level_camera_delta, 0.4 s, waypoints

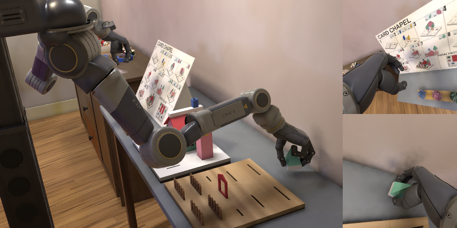R 301 605 1010, 0 100 0, 100 0 1, 36, tips 15 21 124, 24 71 125, 6 72 125, -10 41 59, -22 41 54. L -246 411 1600, 0 100 0, -70 0 -71, 28, tips 15 -25 124, 24 -68 125, 6 -68 125, -10 -40 66, -21 -39 59. Base. Camera 635, -4 39 92, 100 9 0

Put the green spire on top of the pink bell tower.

R452440561500486500485t501506499i499496499m500498499r500500500l500500500 L500500500500500500499t500499500i500501500m500501500r500500500l500500500 B500500500
